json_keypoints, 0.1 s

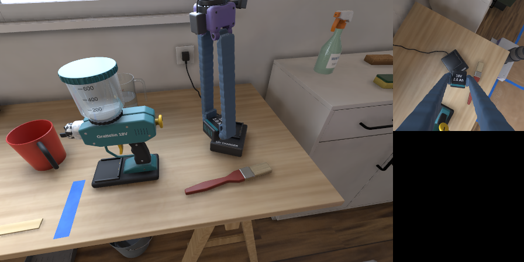R 507 -490 136, -8 -2 -100, -37 93 1, 65. Camera 633 -23 500, -10 -76 -64, -99 15 -2
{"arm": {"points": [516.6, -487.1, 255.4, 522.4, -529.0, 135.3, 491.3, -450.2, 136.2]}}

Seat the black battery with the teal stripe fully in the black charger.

{"arm": {"points": [487.1, -519.4, 250.9, 502.4, -555.8, 131.5, 454.5, -497.7, 131.4]}}
